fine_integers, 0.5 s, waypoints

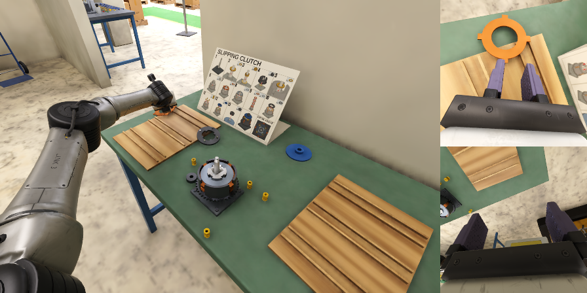R 534 1 392, 0 0 -100, 0 -100 0, 94. L 432 911 89, 28 68 -67, 96 -26 14, 29. Base. Camera 203 72 569, 39 65 -65, 86 -52 0
53388,89,39206,31415,-7,5,9400,43159,91052,8892,-19924,-16199,-10007,2898,0,0,0

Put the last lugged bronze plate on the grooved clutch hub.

53397,90,39203,31418,-7,3,9400,43196,94858,6472,-18111,-17136,-10064,2898,-2,3,1
